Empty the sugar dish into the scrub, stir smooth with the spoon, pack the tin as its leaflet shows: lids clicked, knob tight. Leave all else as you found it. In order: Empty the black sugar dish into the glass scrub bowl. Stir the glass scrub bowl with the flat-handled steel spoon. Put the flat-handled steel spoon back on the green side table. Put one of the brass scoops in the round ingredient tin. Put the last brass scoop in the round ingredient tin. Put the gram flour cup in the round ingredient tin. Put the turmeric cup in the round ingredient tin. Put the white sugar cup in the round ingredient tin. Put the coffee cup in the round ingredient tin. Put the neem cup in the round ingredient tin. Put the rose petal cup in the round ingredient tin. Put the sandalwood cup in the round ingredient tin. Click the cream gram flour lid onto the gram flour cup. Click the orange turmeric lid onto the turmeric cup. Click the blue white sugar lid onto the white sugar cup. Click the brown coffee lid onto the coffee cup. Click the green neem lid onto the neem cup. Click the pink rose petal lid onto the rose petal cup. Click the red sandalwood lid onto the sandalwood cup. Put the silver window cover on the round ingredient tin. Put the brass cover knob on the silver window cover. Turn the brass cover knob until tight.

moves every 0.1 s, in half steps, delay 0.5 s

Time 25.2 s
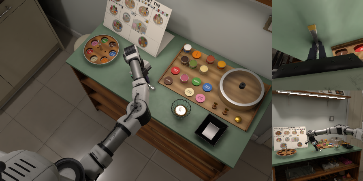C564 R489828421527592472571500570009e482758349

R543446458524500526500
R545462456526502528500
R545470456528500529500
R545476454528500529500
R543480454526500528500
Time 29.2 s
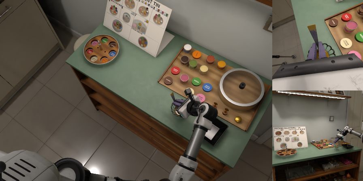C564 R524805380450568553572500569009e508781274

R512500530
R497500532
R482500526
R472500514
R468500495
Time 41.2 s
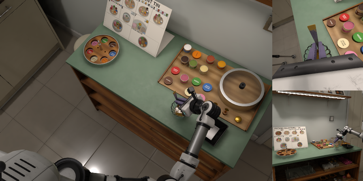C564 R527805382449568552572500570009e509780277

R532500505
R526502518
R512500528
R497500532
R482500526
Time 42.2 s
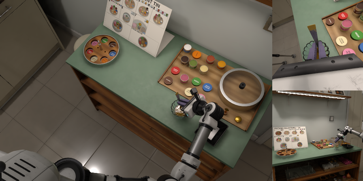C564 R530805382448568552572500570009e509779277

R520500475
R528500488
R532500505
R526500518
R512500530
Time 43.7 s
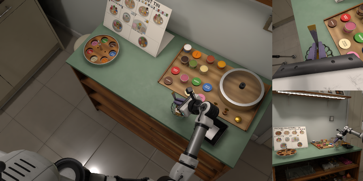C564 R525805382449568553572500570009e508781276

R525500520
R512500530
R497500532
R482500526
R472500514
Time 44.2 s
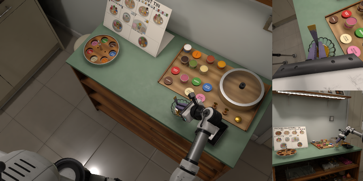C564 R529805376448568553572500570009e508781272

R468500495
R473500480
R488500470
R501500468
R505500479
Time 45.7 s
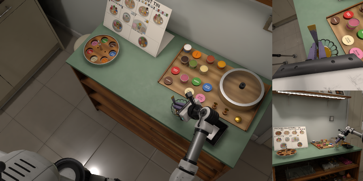C564 R525805376448568552572500570009e508781271

R482500526
R472500514
R468500495
R473500480e492518471
R488500470
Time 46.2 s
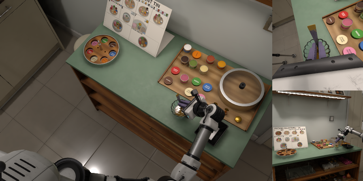C564 R531805380448568552571500570009e509779276

R503500468
R520500475
R528500488
R532500505
R526500518
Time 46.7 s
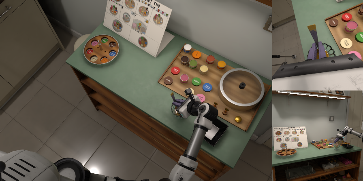C564 R524805380449568553572500570009e508781274

R512500530
R497500532
R482500526
R472500514
R468500495
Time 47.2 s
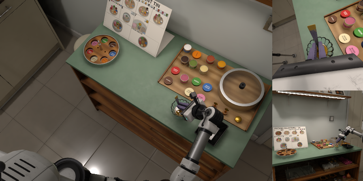C564 R530805377448568552571501570009e508781273

R473498480
R488498470
R503500468
R520502475
R528500488
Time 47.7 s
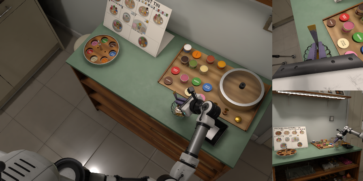C564 R527805383449568552572500570009e509780278

R532500505
R526500518
R512500530
R497500532
R482500526
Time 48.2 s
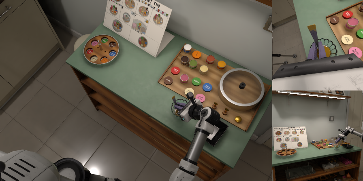C564 R527805376449568553572500570009e508781271

R472500512
R468500495
R472500482
R488500470
R503500470
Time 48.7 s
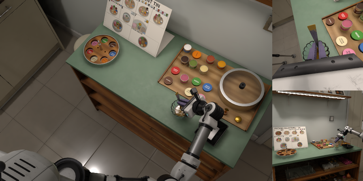C564 R530805382448568552572500570009e509779278

R517500482
R522498499
R517488511
R506476515
R498466510
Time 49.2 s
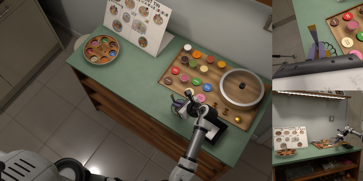C564 R525805378449568553572500570009e508781273

R499462504
R500474500
hold
hold
hold
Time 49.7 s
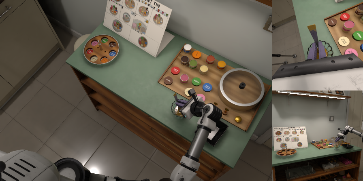C564 R528802379448568552572500570009e509779274

R500518500
R500534500e494526501
R501536494e493526495
R506526489
R515516492
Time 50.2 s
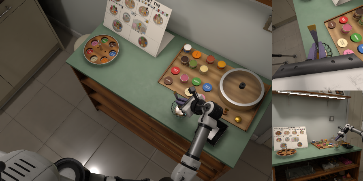C564 R528797379449568552572500570009e509776274

R522508503
R513504518
R498500528
R482500526
R472500514
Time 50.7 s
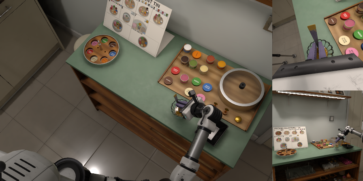C564 R529804378448568553572500570009e508780274

R468500495
R475498480
R488498470
R503500468
R518502474
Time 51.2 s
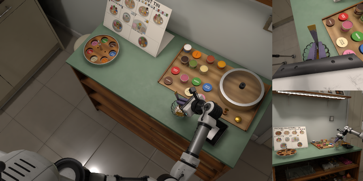C564 R529805382449568552572500570009e509780278

R528500488
R532500505
R528500518
R512500530
R497500532
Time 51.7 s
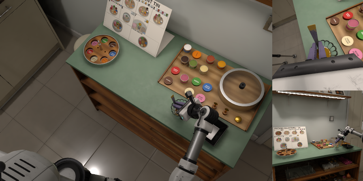C564 R525805377449568553572500570009e508782271

R480500525
R472500512
R468500495
R474500482
R488500470
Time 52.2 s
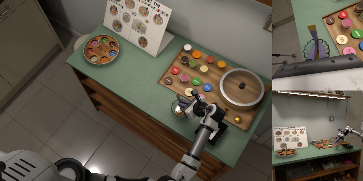C564 R531805380448568552571501570009e509779276

R503500468
R518500474
R528500488
R532500505
R528500518
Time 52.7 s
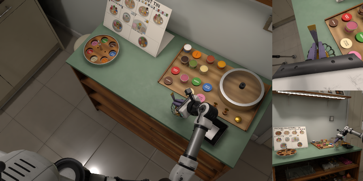C564 R525805380449568553572500570009e508781274

R512500528
R497500532
R480500525
R472500514
R468500495
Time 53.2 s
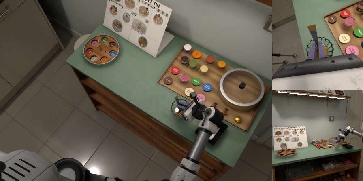C564 R530805377448568552571500570009e508780273

R474500482
R488500470
R503498470e495508477
R517498482e499504496
R522498499
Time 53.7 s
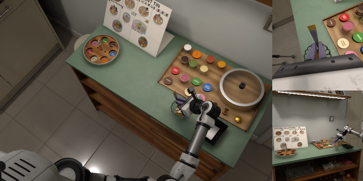C564 R527805383449568552572500570009e509779277

R517490511
R504478515
R498466510
R499462504
R500474500
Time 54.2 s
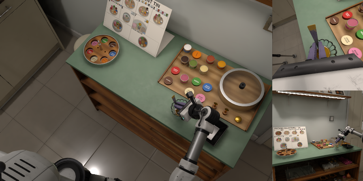C564 R527805377449568553572500570009e508782272

hold
hold
hold
R500518500
R500534500
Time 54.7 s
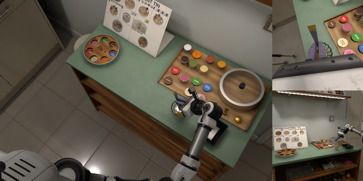C564 R528798379449568552572500570009e509778275

R501536494
R506526487
R515516492
R524508504
R515504519
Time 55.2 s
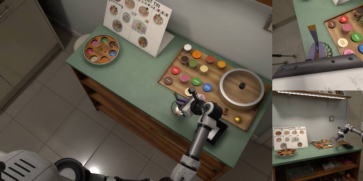C564 R528800379448568552572500570009e509777275

R498502528
R480500525
R470498514
R468500495
R475500480
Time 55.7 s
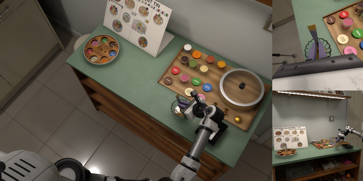C564 R531805378448568552572500570009e509780275

R488500470
R503498468
R520500475
R528500488
R532500505
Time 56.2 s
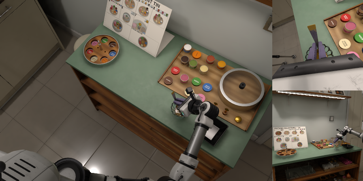C564 R525805382449568553572500570009e508780276

R526500518
R512500530
R497500532
R482500526
R472500512
